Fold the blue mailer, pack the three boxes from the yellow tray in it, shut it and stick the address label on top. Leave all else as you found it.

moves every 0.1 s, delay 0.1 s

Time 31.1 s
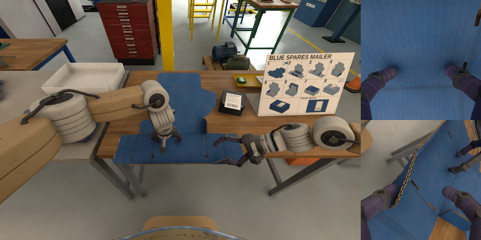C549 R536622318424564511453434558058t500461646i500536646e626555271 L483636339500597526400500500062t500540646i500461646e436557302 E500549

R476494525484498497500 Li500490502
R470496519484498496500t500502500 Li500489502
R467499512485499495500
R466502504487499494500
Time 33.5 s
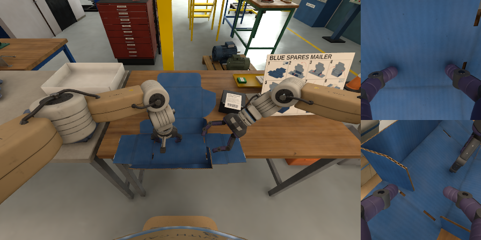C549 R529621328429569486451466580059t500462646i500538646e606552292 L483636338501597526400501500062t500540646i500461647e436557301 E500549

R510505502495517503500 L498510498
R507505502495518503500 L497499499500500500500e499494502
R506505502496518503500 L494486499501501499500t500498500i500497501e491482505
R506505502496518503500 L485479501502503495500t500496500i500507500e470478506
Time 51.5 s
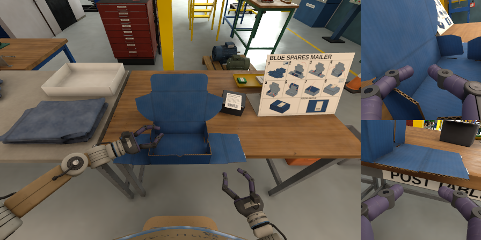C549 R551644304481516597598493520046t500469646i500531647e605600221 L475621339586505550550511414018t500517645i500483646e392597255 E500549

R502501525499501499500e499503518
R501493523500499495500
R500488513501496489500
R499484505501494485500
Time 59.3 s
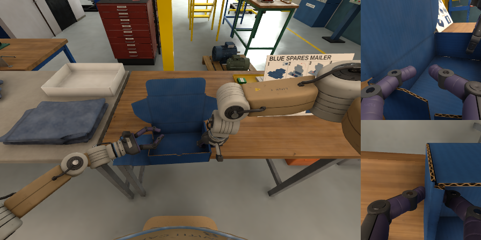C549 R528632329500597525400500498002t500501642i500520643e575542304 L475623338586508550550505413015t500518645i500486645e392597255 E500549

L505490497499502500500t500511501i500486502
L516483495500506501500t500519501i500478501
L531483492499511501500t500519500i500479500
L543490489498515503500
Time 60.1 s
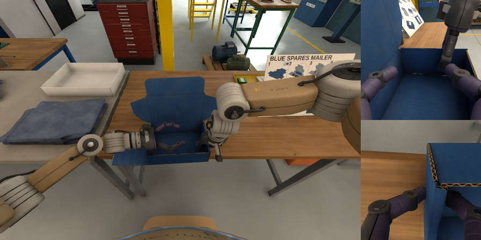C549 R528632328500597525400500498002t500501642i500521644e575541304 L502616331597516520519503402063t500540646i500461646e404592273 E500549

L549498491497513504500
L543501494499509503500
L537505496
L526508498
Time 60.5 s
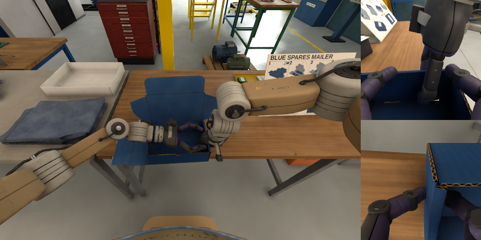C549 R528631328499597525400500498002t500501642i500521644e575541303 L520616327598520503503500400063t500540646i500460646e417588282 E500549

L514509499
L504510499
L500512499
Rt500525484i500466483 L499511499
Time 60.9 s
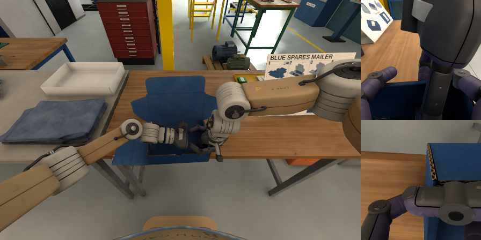C549 R528632328500597525400500498003t500501642i500521644e575541303 L527619327598520502502501400064t500541646i500460646e424587284 E500549

hold
hold
Ri500465481
hold
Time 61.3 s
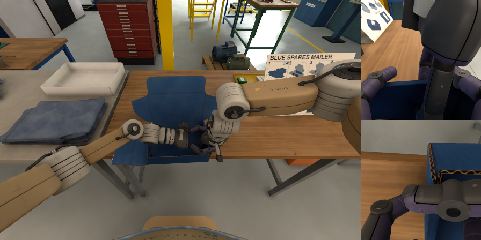C549 R528632328500597525400501498002t500502643i500521645e575541304 L528620328598520502502500400064t500541646i500460646e426587285 E500549

hold
Rt500519488i500471486 L498510498500500501500
Rt500513493i500479492 L498512498
Rt500510495i500486495 Lt500499500
Rt500507497i500490497 Li500499501
Rt500506497i500493497
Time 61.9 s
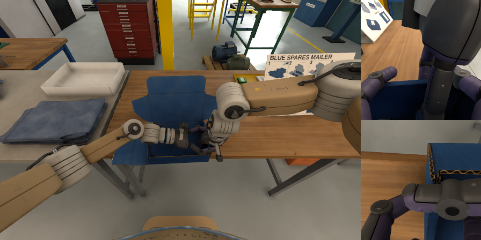C549 R528632329500597525400501498004t500501644i500522645e575541304 L528620328598520501501500400064t500541646i500460646e426587285 E500549

Rt500505498i500495498
Rt500505498i500497499 Li500499500
Rt500504498i500498499
Rt500504498
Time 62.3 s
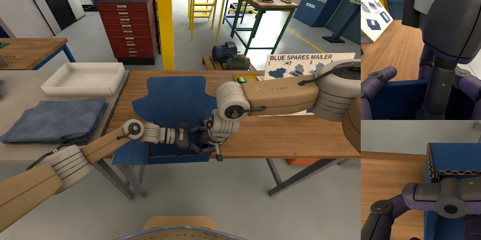C549 R528632329500597525400500498006t500500645i500522645e575541304 L528620328598520501502500400064t500541646i500460647e426587285 E500549

Ri500499499 Lt500498500
Ri500499500
Rt500503499 L498510498
R500498499t500501499i500499500 L498500498
R500498498t500499500i500501500 L497490499
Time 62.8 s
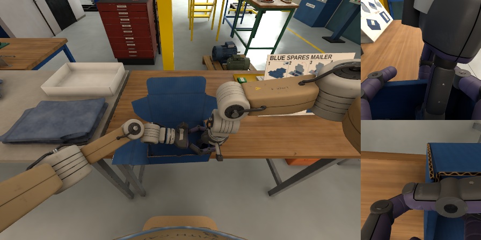C549 R528632329500597525400500498007t500499645i500523645e575541304 L528620328598520501502500400064t500541646i500460647e426587285 E500549

Rt500497500i500503500 L489483499501500499500t500499501
Rt500495500i500505500 L478480498501500498500
Rt500479500i500511500 L463484497t500501500i500501500
R500495498i500507501 L453488497t500495500i500505500
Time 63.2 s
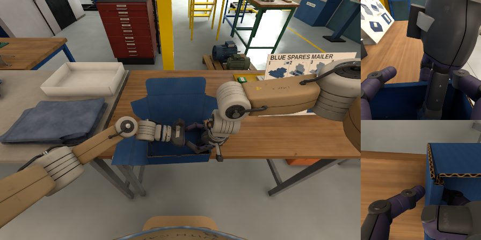C549 R528631328499597525400500498012t500497645i500525645e575541303 L523615328598520502502500400063t500539646i500459647e419587283 E500549

R500482498i500502501e499485500 L452489495500497499500e457499486
R500468499t500494500i500496501 L457489492500493500500t500495500i500505500
R499460499i500492501e495461498 L466488488501488500500t500495500i500505500
R496458500i500492500e492457496 L472488485501484500500i500505500
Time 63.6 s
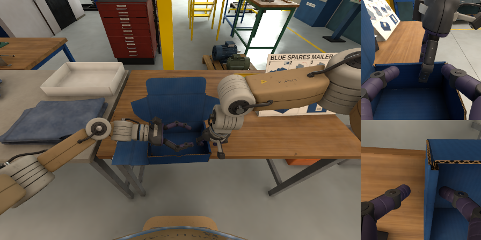C549 R528622328499597525400500498036t500477645i500530646e575530303 L502610326597521510510500400054t500535646i500464647e398589272 E500549

R484467503e482471497 L473488484501482499500t500493498i500509498
R472482506i500497500e471490499 L473490484501481499500t500499500i500503500
R464496509e462502500 L473497485501482500500
R464509509e461512500 L474505485501482500500
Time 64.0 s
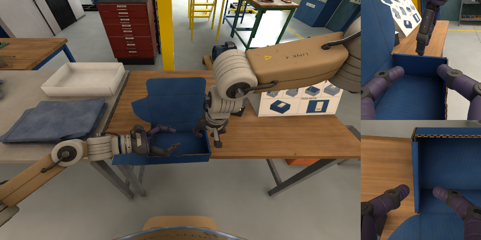C549 R519611330500597525400500498030t500477646i500523646e565523303 L489606320591520536536502407043t500530646i500470646e386593253 E500549

R473525506e468519500 L475511485502481499500t500501500i500499500
R485536502e480527501 L476514485502482499500
R493538500e489530502 L476515485501482500500
R498534499e493530501 L475515485501481500500
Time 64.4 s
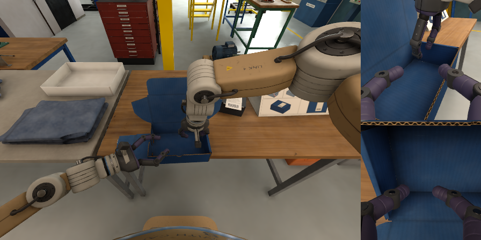C549 R509623333500597524400500498029t500477646i500523647e555533303 L478612315579520559559503420046t500531646i500469647e383595232 E500549

R501530498e496524500 L475515486501481500500
R501526499 L475515486501481500500
R502521499 L476516486502481500500
R501516499 L475518485502481501500
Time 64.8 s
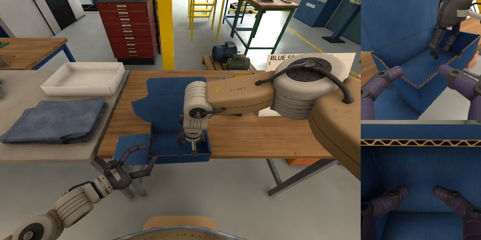C549 R508636333500597525400500498029t500477646i500523647e553541303 L466618310560519578579504439046t500532646i500469647e386594213 E500549

R502509499 L476524486501481501500
Rt500501500i500498500 L477531488501482500500
Rt500506499i500491498 L478537489501482500500
Rt500510498i500484496 L479538489501483501500
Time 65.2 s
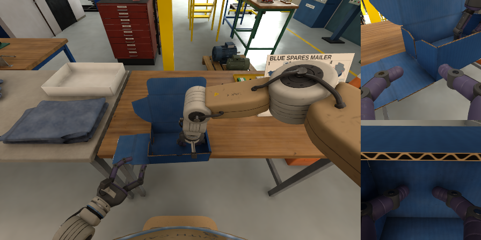C549 R508636334500597526400500498029t500477645i500522645e553542304 L454630305537518591592505462046t500532646i500469647e397596201 E500549

Rt500516495i500477492 L478539488501483501500
Rt500513497i500483494 L480536489501484500500
Rt500494503i500513505 L487523493500490500500
Rt500487505
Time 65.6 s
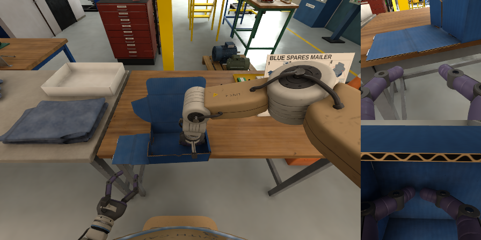C549 R509637334501597525400502498000t500487641i500503639e552542303 L445645301516517597598506482046t500532646i500469647e407598196 E500549

Rt500483507 L500500499
Rt500482507i500516505
R503506498t500482507i500517505 L501498501500499500500
R504509498t500481506i500517504 L498497510500498500500
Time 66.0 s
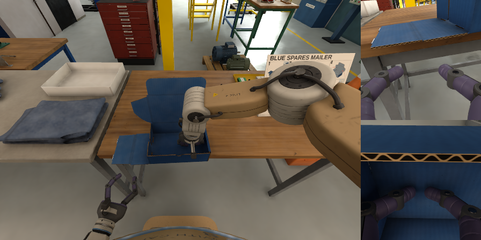C549 R508637334500597526400500498013t500484643i500514644e552542303 L444647300514517598599506485046t500532646i500469647e410599196 E500549

Rt500479506i500517504 L495497520500497500500
R504511499t500478506i500517504 L496496526500498501500
Rt500476506i500517505 L498494526500500504500
Rt500474506i500518505 L500490519500503508500
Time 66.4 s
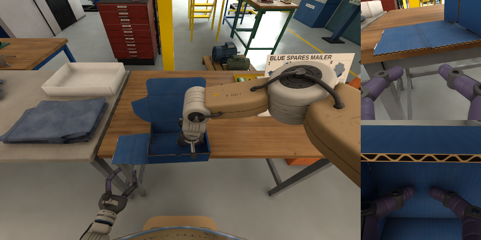C548 R508637334500597526400500498018t500484644i500518644e552542303 L442646309510517598599507488046t500532646i500469647e411602202 E500549

Rt500473506i500518505 L500486509501505513500
Rt500472506i500519505 L501483502501506516500
Rt500473505i500519505 L501482500501507518500
Ri500518504 L501482500501507518500
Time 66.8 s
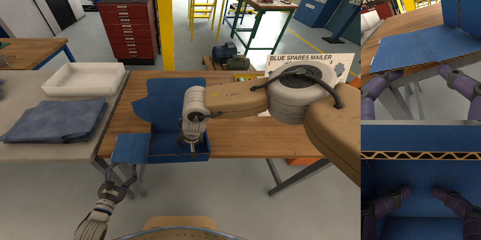C548 R508636334500597526400500498027t500478645i500522646e553542304 L442640312514518597595526481046t500532646i500469647e404600203 E500549

R505513498 L501483501502507518500
L502486501502507517500e482494506
Rt500483503 L504488501502508517500
Rt500486502i500512503 L504490501502508517500
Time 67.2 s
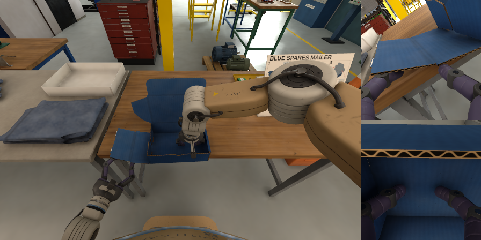C548 R508636334500597526400500498039t500471647i500527647e552542304 L442634312519520596584548474046t500532646i500469647e399598204 E500549

Rt500489502i500509503 L504490500502509517500
Rt500491502i500508503 L504490501502509517500
Rt500493502i500506503 L504491501502508517500
Rt500495501 L505491501502508517500
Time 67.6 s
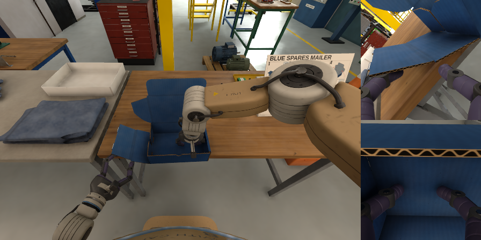C548 R508636334500596526400500498043t500469647i500529647e553541304 L444631312525523594565568466046t500532646i500469646e392596207 E500549

Rt500497501i500504502 L505490501503509517500
Rt500498501i500503502 L505490502503510516500
Rt500500501i500502502 L505492502503509516500
Rt500501501i500500502 L506493503503510516500
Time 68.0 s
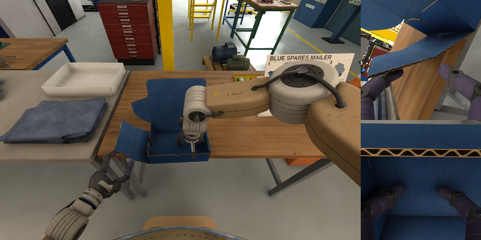C548 R508636334499596526400500498042t500470647i500529647e553541304 L446627313532527591539584462046t500532646i500469646e386593211 E500549

Rt500502501i500499502 L506493504503510515500
Rt500503501i500497502 L507493504504511515500
Rt500504500i500496501 L507493504504511515500
Rt500505500i500495501 L506493504504511515500
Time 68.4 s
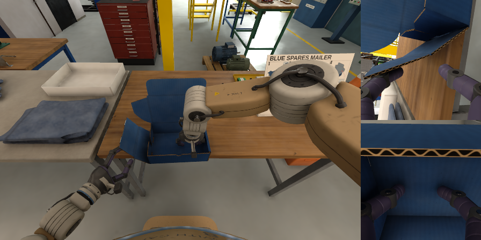C548 R508636334499596526400500498042t500471647i500530647e553541304 L448624314538529588516591462046t500532646i500469646e382591214 E500549

Rt500506500i500493501 L506493504504511515500
Rt500507499i500492501 L507493504503510515500i500501501
Rt500508499i500491500 L508493505503511516500
Rt500509499i500489500 L509494506504511515500
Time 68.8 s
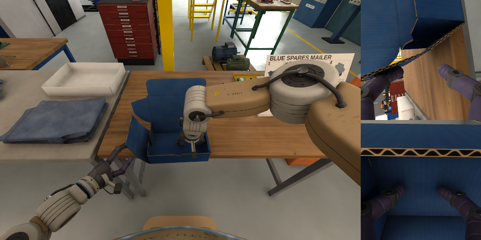C548 R508636334499597526400500498042t500471647i500530648e553541304 L450622315545534583489594467046t500532646i500469647e378589220 E500549

Rt500510499i500488500 L511495507504512514500
Rt500511498i500486499 L512495507503513514500i500499500
Rt500512498i500485499 L512495507502513514500
Ri500484499 L512496508502512514500
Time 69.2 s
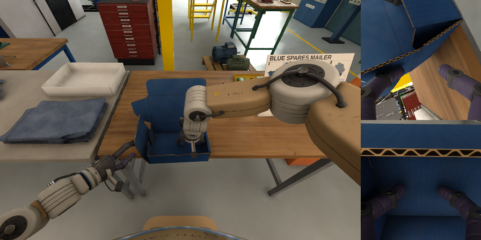C548 R508636334499597526400499498038t500474647i500529647e553542304 L455620318551541575461589478045t500532646i500470647e374587231 E500549

Rt500509498i500484499 L513496508502512514500
Rt500507498i500484498 L514495508499512514500i500498499
Rt500505499 L513495508496512515500
Rt500501500i500486499 L512496508495511515500
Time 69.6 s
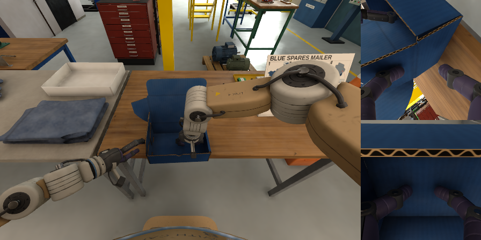C549 R507636334497597526400498498026t500482645i500525647e554542304 L460619320554549568443581487045t500532646i500470647e374586241 E500549

Rt500499500 L512498508494510515500i500496501
Rt500498501i500486499 L512501508494509516500i500494502
Rt500497501i500485498 L512503508494508517500t500499500i500497502
Rt500496501 L511505507493507518500t500496499i500503500
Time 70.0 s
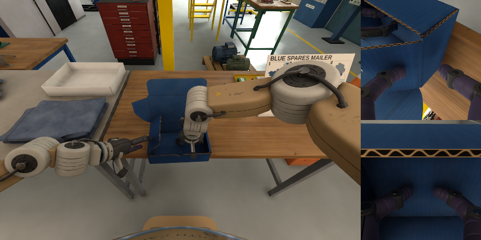C549 R507636334497597526400497498025t500482645i500524647e555542304 L464618324550566556424565492042t500532646i500473645e379581262 E500549

Rt500495501 L511506506493506518500t500492498i500510498e532479554
Rt500494502 L509508505493504518500t500489497i500515497e533472551
Rt500494502 L507510504493503519500t500501501i500497502e535469545
Rt500493503 L506511503493503519500t500500501i500501501e538467539
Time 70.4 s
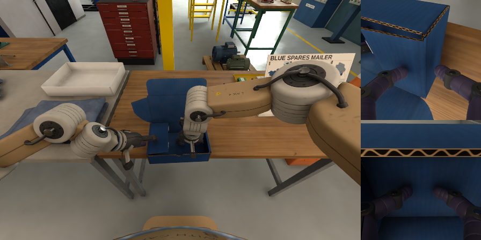C549 R507636334497597526400497498026t500481644i500524646e554542303 L467621326534582545409541495027t500523644i500479644e395569288 E500549

Rt500492503 L505511503493502518500t500505502i500493503e537465533
Rt500491503 L504513503492502517500i500496502e537468527
Ri500486499 L503514503491501516500e537475520
Rt500490504 L503515503490501515500e537480515
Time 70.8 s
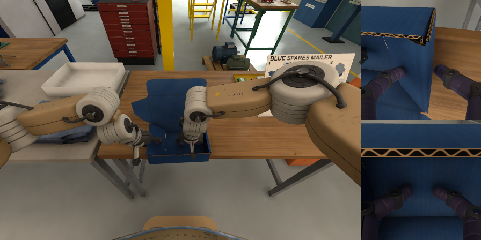C549 R507636334497597526400497498025t500481644i500523646e554542303 L468626328516592537402519495039t500527646i500471647e407559298 E500549

Rt500489504 L503514502491501513500i500502500e535486510
Rt500489504 L502508501495500508500i500503500e522492505
Rt500488503 L501502500498500503500t500495500i500502499
Rt500487503i500488498 L499500499
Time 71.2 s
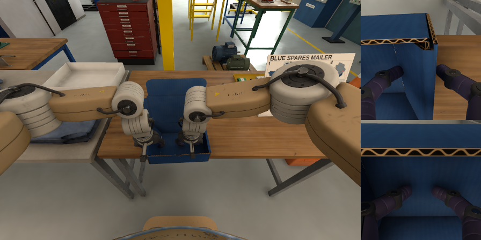C549 R506636334497597526400497498025t500480645i500522647e553542303 L468632329499597525400500495041t500527646i500470647e420552302 E500549

L498500499t500495500e499495501
Rt500487503 L498499499t500495500i500501500e497494501
Rt500486504i500491499 L498498499t500495500i500501500e497493501
Rt500485504i500493499 L497498499t500495500e498493501
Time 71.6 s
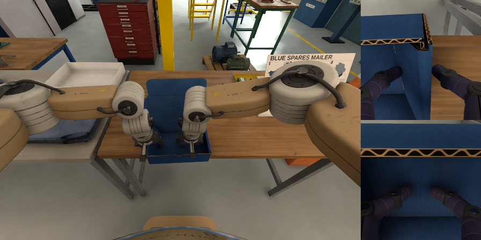C549 R507636333498597526400498498020t500481644i500518646e553542303 L467632328499597525400500495037t500521646i500468647e419550303 E500549

Rt500484504i500494500 L497499499t500495500i500502499e496495500
Rt500483504i500495500 L497498499t500495500i500502499e497495500
Ri500497500 L497498499t500495500i500502499e496495500
Rt500482505i500498501 Lt500495500i500501499e497497500
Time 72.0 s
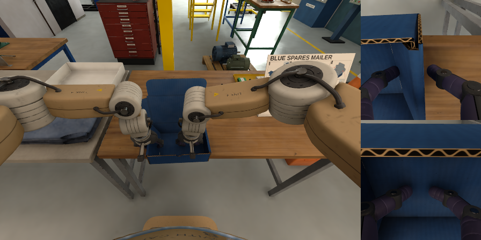C549 R507637333498597526400498498020t500481644i500518646e553542303 L466632328499597525400500495035t500515646i500464647e419548303 E500549

Ri500499501 Lt500495500i500501499
Rt500481505i500500501 Lt500495500i500501500
Rt500480505 Lt500495500i500501500
Rt500479505i500501502 Lt500497500i500501500
